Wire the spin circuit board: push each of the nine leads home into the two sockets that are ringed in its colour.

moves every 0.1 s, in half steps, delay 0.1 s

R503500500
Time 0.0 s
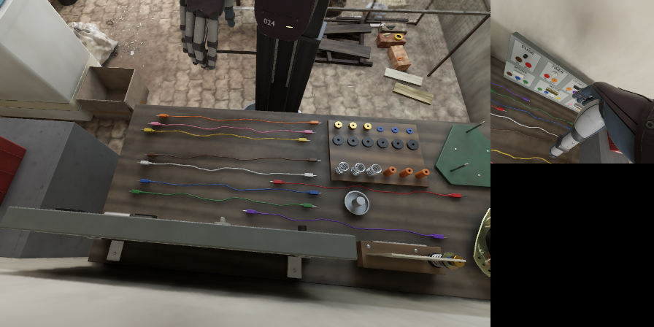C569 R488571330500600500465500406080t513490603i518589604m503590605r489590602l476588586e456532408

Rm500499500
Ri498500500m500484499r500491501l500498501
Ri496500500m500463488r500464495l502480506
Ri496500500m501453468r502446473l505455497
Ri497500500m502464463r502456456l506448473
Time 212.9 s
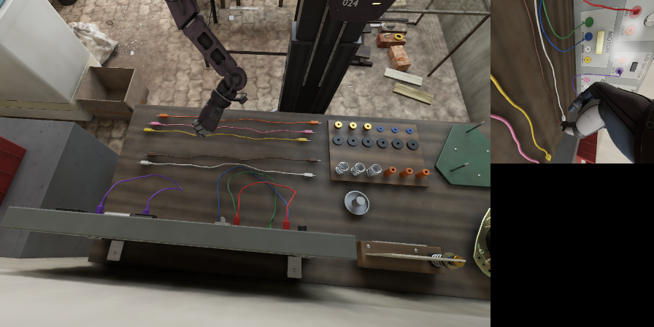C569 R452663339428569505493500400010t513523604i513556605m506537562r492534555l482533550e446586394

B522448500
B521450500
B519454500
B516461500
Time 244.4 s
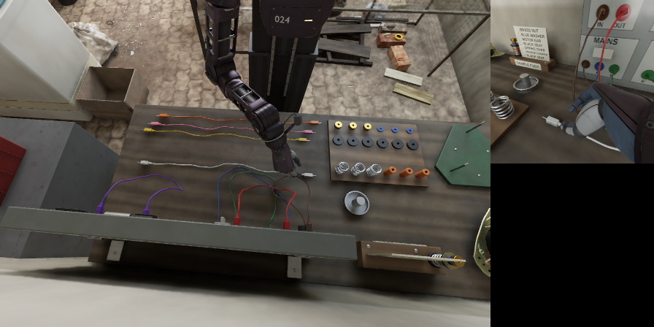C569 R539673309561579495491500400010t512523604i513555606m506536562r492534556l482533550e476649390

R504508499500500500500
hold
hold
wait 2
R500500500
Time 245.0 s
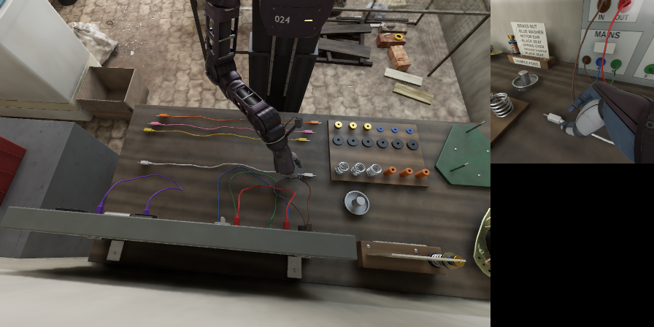C569 R539675309561579494491500400010t512523604i513555606m506536562r492534556l482533550e476649390

R500500497
R500500497
hold
hold
R509506498e500500494
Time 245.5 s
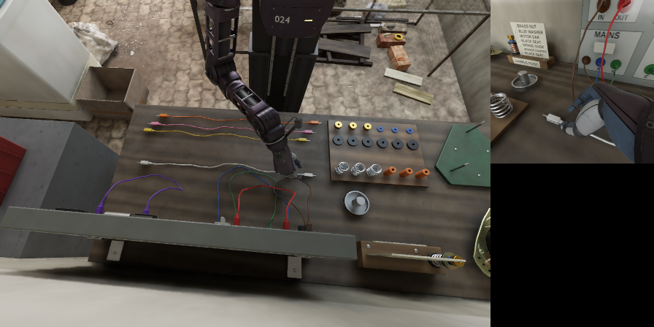C569 R539675308561579494491500400010t512523604i513555606m506536562r492534556l482533550e476649389

R517512498501500501500e503500489
R527518497500500503500e508500485
R529522496501500504500e516502488
R521524497e517502495
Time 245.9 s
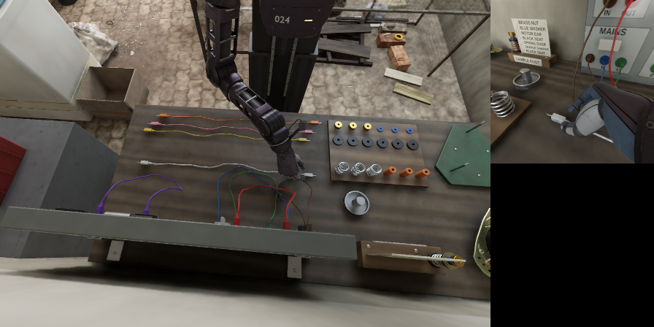C569 R544679308560580495491500400010t512523604i513555606m506536562r492534556l482533550e478649387

R513524499500500503500t500505500i500494500e511502500
R506518500e504500502
R503512500i500493500
Rt500505500i501492499
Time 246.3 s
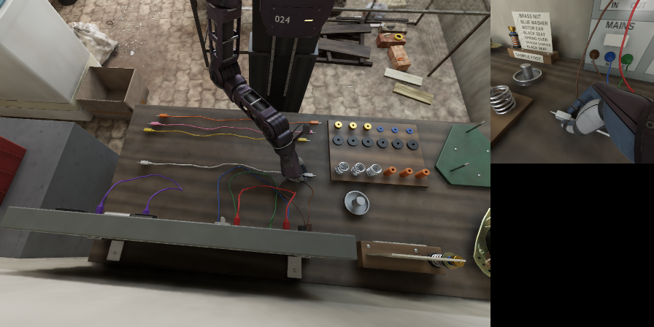C569 R545681307560580494491499400004t513527604i513552606m506536562r492534556l482533550e479649386

Ri501492499
Rt499505500i501491499
Rt499504499i501492498r500500499
R503504503t500510497i502486496m500500498r500500498l500500498
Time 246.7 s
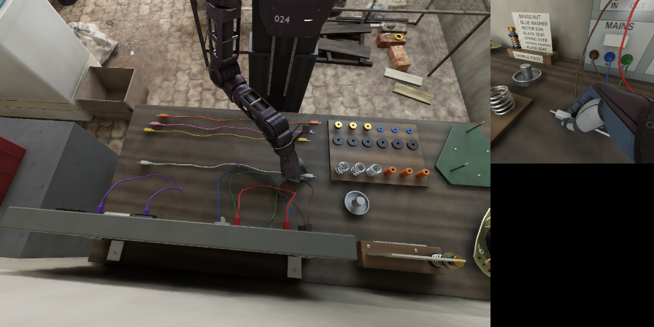C569 R545681307560580494491499400001t514529605i513549607m506536562r492534556l482533550e479649386

R503494503t500511496i502485495m500500497
R503476503r500500497
R501458501t500510497i502488496m500500497l500500498e488498490
R500460500t500508498i501491497m500500497r500500498e481496482
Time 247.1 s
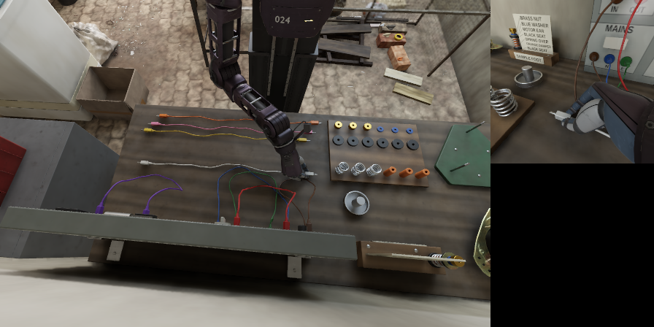C569 R545677307559580495491500400001t513528605i513547606m506536559r492534553l482533548e478649385

R501470499t500507498r500500498l500500498e484496482
R501484499m500501499l500501498e492496491
Rr500501499l500501499e497498497
hold
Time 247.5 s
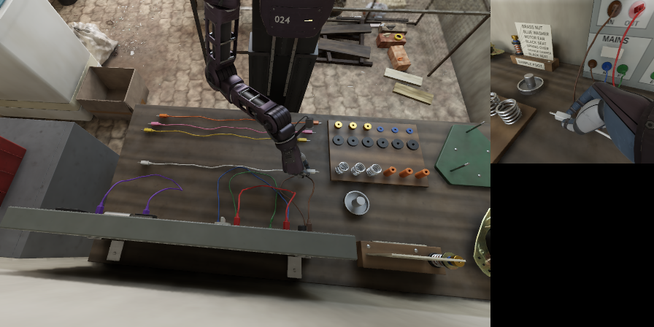C569 R545673307559580495491500400002t512527605i513547606m506537557r492534551l482534545e476648383

hold
R503488500t501512497i502488496
R497474500501502499500t502515496i503485495m500500498r500501498l500500499
R474460505506506497500i503485494l500500498
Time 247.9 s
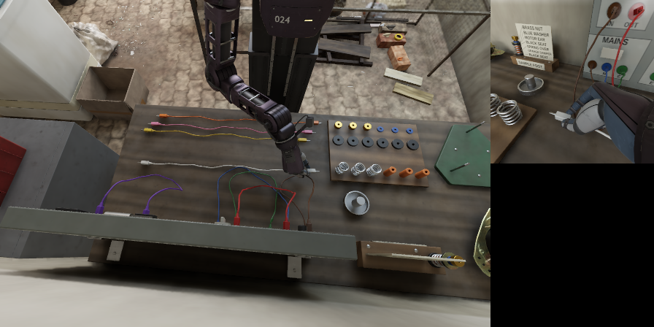C569 R545670307560580495490501400001t512528605i514547606m506537556r492535550l482534545e476648383

R446456512510512496500m500500498
R420462516514518495500t502516495i501483493m500500498r500501498l500501498
R404472517516522494500t502519493i501481492e440488523
R400480518520526492500t503521492i502479491
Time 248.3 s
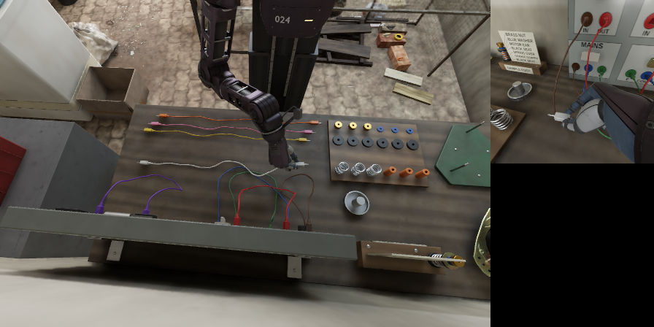C569 R529662310562578495478510403001t511528605i514546606m506537554r492536548l482535543e467647387

R399484520523532493500t504523491i504476489m500501499
R401488520523540493500t504525489i505474487
R404488520523544493500t505527488i506472485e445476526
R410488520522548494500i505472485e424464512
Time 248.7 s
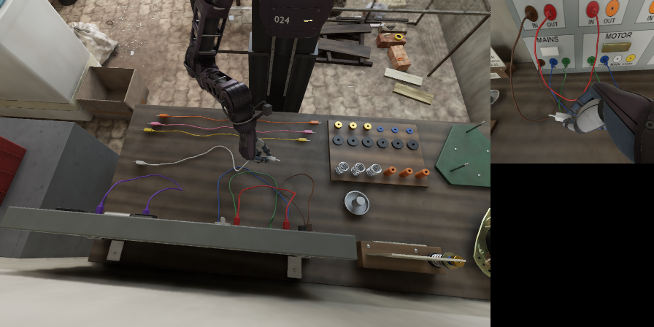C569 R507658315565575490454528416001t510529605i514546606m506538553r492536547l482535543e456643393

R414490516520550495500e407446499
R420490516516550496500e392424485
R423490516513552496500t505524490i504476488e388406478
R420492511512554495500t505517494i503483493r499500499e406408480
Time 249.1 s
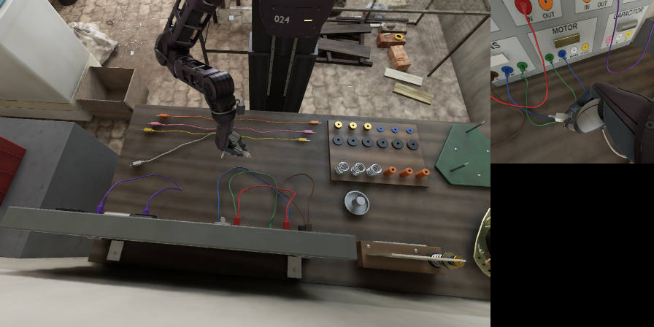C569 R489656318561575475428539442001t510528605i514546606m506538553r492536547l482535543e434628391

R421494499509554495500t504515495i502484494e430418483
R427500477506552495500t504514495i503485494e456440475
R433508453505554493500e473458462
R446518430502550493500e494480446
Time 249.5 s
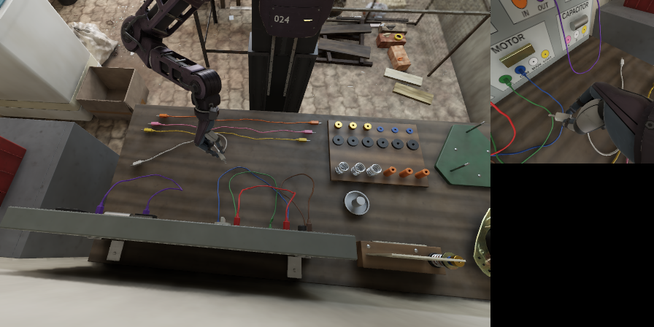C569 R472656313551574456414545476001t511528605i516546606m506538553r491536547l481535543e424615386

R459524413499546493500t503516495i500484494e510496434
R473526405499540493500t504518494i500482492e526512430
R483526404499534496500t504520493i501479490e538526432
R491528405499522496500t505523491i505476488e547528438
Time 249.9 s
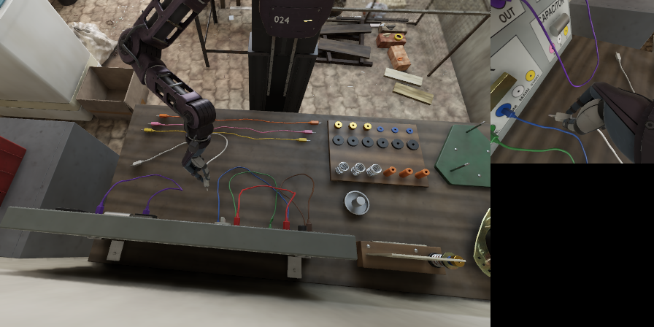C569 R465662293539572442413549502001t511528605i514546606m506538553r491536547l481535543e429617371

R496528409499512499500t505525489i505474487e548524443
R496522422t505528488i505473486e540516449
R500518441500502500500
R502512460
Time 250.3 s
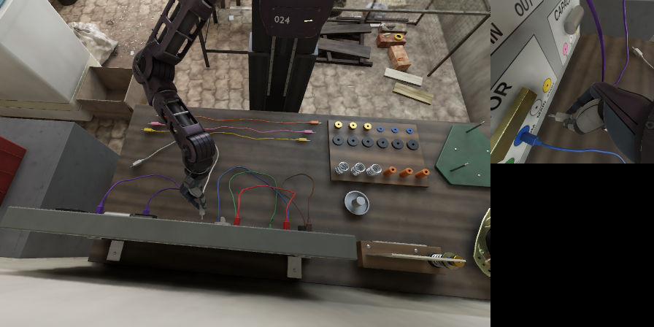C569 R463667275536571440414550507001t510529605i513546606m506538553r491536547l481535543e437620360

R501506477
R502502490t505524490i505475488
Rt504516495i503482493
Rt504514496i503485494
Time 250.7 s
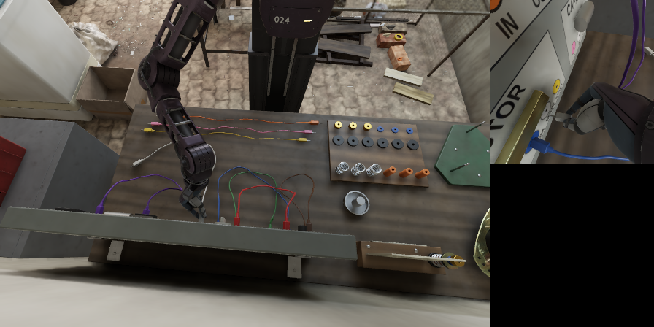C569 R463668272536571440414550507001t510529605i514547606m506538553r491536547l481535543e439621358

hold
hold
hold
hold
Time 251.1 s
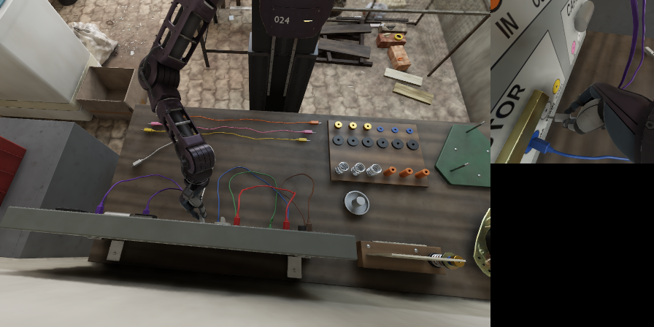C569 R463668272536571440414550507001t511528605i517546606m506538553r491536547l481535543e439621358

R501498504
hold
R501498501t505515495
hold
